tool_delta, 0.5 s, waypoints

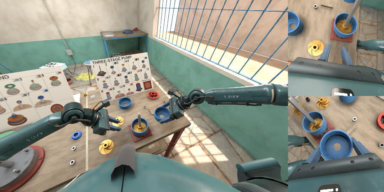R 104 450 329, -62 77 10, 16 0 99, 91. L -135 445 255, 56 80 22, 35 1 -94, 34. Base. Camera 531, 0 68 73, 100 0 0

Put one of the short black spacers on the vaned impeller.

R500500500500500500491 L406470453500505500500
